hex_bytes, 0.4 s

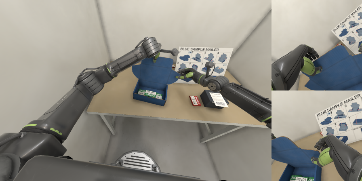R 291 398 490, -77 50 40, 46 1 89, 35, tips 15 22 124, 21 72 126, 4 72 126, -12 73 122, -27 74 109. L 128 300 541, 12 91 40, -27 42 -87, 35, tips 15 -22 124, 21 -72 125, 4 -72 125, -13 -72 121, -27 -74 109. Base. Head 7 49. Camera 584, 0 75 66, 100 0 0

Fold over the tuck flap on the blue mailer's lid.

800800800800800800A1F8008008008008008008008008008008008008008008007FC8137FD800800800C718037A480080086E7F780186C80180086B8017FE86C800800800800800800
